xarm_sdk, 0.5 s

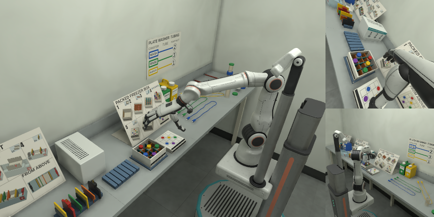R 470 351 146, 5 -2 -100, 80 59 2, 136, tips 22 -44 157, 30 175 158, 5 174 160, -18 175 155, -41 169 129. Base. Camera -196 1258 945, 52 -69 -50, -78 -62 4
arm.set_servo_cartesian([469.6, 351.1, 145.8, 178.6, 2.7, 126.4])
arm.set_gripper_position(850)
arm.move_thumb(21.5, -43.7, 157.5)
arm.move_index(29.6, 174.7, 157.8)
arm.move_middle(5.5, 174.3, 159.6)
arm.move_ring(-17.7, 175.1, 154.6)
arm.move_little(-41.0, 168.9, 128.5)
base.move(0.0, 0.0, 0.0)

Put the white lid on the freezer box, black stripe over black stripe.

arm.set_servo_cartesian([472.9, 297.0, 110.9, 178.8, 1.4, 105.6])
arm.move_thumb(21.5, -29.4, 167.4)
arm.move_index(29.5, 161.8, 168.4)
arm.move_middle(5.5, 162.8, 169.7)
arm.move_ring(-17.7, 163.4, 164.6)
arm.move_little(-39.4, 160.8, 136.6)
base.move(0.0, -0.1, 0.0)
